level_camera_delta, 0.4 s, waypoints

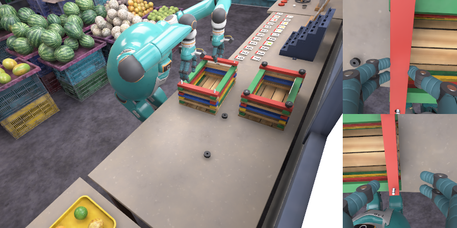R 29 565 846, -1 100 -1, -51 -1 -86, 61, tips 0 -40 145, 12 39 146, -12 38 146. L 196 634 1082, 1 100 -1, -53 0 -85, 22, tips 0 19 144, 12 -20 146, -12 -20 146. Base. Camera 1585, -7 69 72, 99 10 0

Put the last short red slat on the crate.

R500500500500500500501t500500500i500500500m500500500 L500506500500500500485t500480491i500518493m500518494
